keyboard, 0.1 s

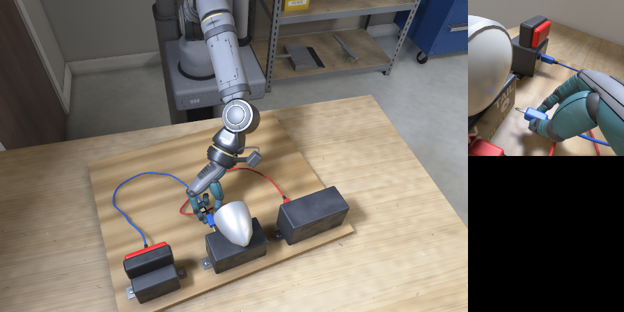R -39 664 390, 18 85 -50, -94 0 -33, 3, tips 13 27 104, 13 49 105, 5 37 54. Base. Camera 718, 1 77 64, 100 -2 0

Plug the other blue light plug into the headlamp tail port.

> d2 r2 s2 x3
